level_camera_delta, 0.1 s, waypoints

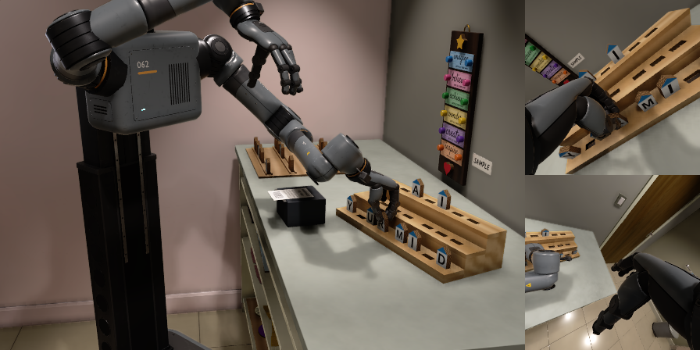R 21 160 1130, 0 100 0, 77 0 -64, 96, tips 17 -13 122, 29 106 123, 6 107 125, -18 107 121. L 310 515 1266, 11 99 5, -91 12 -41, 8, tips 16 -34 124, 24 -58 125, 6 -58 125, -14 -43 56. Base. Camera 1400, 0 30 95, 100 1 0

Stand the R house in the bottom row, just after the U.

R500500500t500500500 L499499501500500499492t500500500i500499500m500499500r500500500 B500500500
